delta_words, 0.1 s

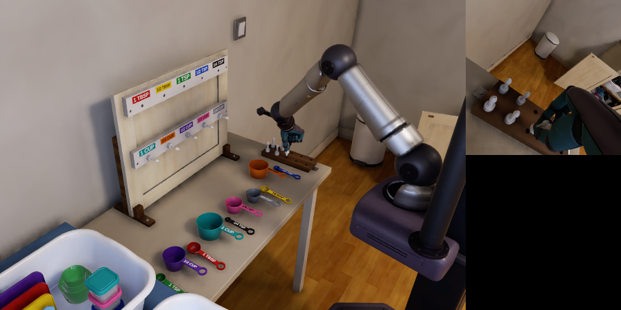R 231 832 1413, -1 100 0, 58 0 81, 0, tips 15 38 124, 16 55 126, 7 44 69, -9 40 60, -21 40 55. Base. Camera 904, 1 52 85, 100 -1 0

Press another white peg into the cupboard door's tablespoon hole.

R left 14 up 50 near 14 tipaway 4 tipleft 5t501510497i502490497m500500498r500500498l500500498 B500500500
